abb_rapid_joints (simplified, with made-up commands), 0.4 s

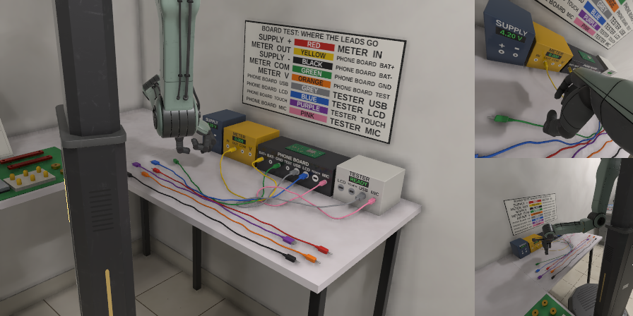R joints -85 1 93 -36 -95 94, 239 387 63, -1 3 -100, 98 -21 -1, 18, tips 22 30 128, 23 82 130, 8 53 89, -13 49 80. Torso joints 801. Base. Camera -195 -1003 643, 36 85 -38, 93 -38 3
MoveAbsJ [-84.5,1.0,92.7,-36.3,-95.5,94.2], v10, fine, tool0;
g_MoveTo 18.4;
Set_thumb [22.0,29.9,128.4];
Set_index [22.8,82.2,130.1];
Set_middle [7.8,52.6,89.1];
Set_ring [-13.3,48.8,79.7];
Set_torso [800.6];
Set_base [0.0,0.0,0.0];

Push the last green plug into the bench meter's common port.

MoveAbsJ [-89.0,5.6,82.9,-34.9,-90.1,96.8], v200, fine, tool0;
g_MoveTo 18.9;
Set_thumb [22.1,29.9,128.3];
Set_index [23.2,81.5,130.0];
Set_middle [7.8,52.7,89.3];
Set_ring [-13.3,48.7,79.1];
